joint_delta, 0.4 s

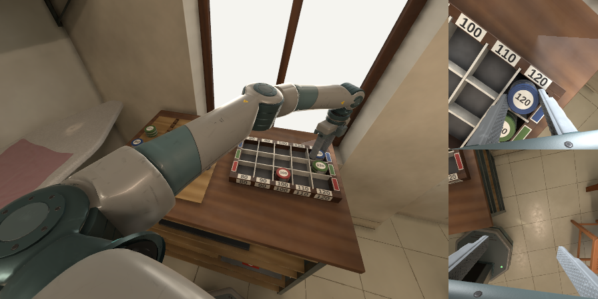R joints -25 130 34 120 -57 75 -134, 473 -340 283, 0 0 -100, 0 -100 0, 128. L joints 89 -1 -100 38 -83 83 -75, 787 19 52, 0 0 -100, 92 -40 0, 57. Torso joints 648. Base. Head 35 43. Camera 124 45 578, 59 42 -69, 57 -82 0

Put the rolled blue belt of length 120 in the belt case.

L500500500499501501499515 B500500500
